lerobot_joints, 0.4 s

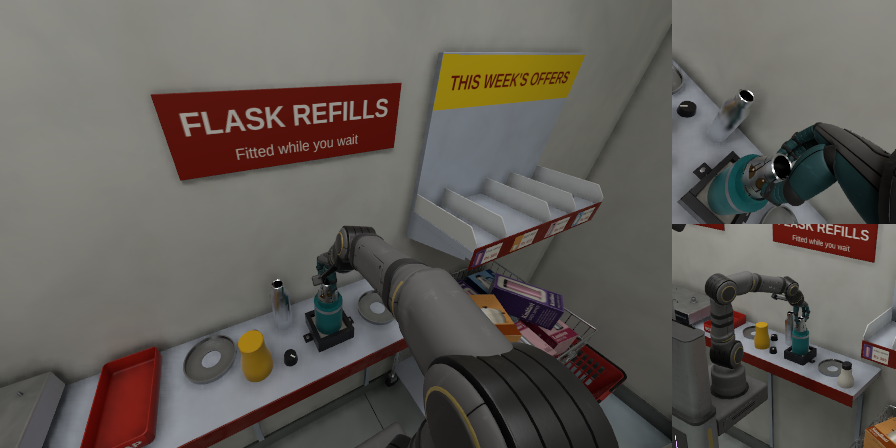R joints -12 -12 -25 121 6 35 -18, 442 -65 182, 0 0 -100, 100 0 0, 33, tips 13 15 105, 18 62 106, 3 60 106. Torso joints 520. Base. Camera 19 119 653, 75 -37 -54, -44 -90 0
{"j1.pos": -12.0, "j2.pos": -12.2, "j3.pos": -24.9, "j4.pos": 120.7, "j5.pos": 5.7, "j6.pos": 34.7, "j7.pos": -17.6, "grip.pos": 41, "thumb_x.pos": 12.7, "thumb_y.pos": 14.8, "thumb_z.pos": 104.6, "index_x.pos": 17.8, "index_y.pos": 61.8, "index_z.pos": 105.5, "middle_x.pos": 3.1, "middle_y.pos": 59.7, "middle_z.pos": 105.8, "t1.pos": 519.6, "forward.pos": 0.0, "left.pos": 0.0, "turn_left.pos": 0.0}

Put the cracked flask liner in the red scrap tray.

{"j1.pos": -12.0, "j2.pos": -12.2, "j3.pos": -24.9, "j4.pos": 120.7, "j5.pos": 5.7, "j6.pos": 34.7, "j7.pos": -17.6, "grip.pos": 15, "thumb_x.pos": 12.7, "thumb_y.pos": 21.7, "thumb_z.pos": 103.7, "index_x.pos": 17.9, "index_y.pos": 55.3, "index_z.pos": 104.7, "middle_x.pos": 3.0, "middle_y.pos": 54.1, "middle_z.pos": 105.1, "t1.pos": 519.6, "forward.pos": 0.0, "left.pos": 0.1, "turn_left.pos": 0.0}
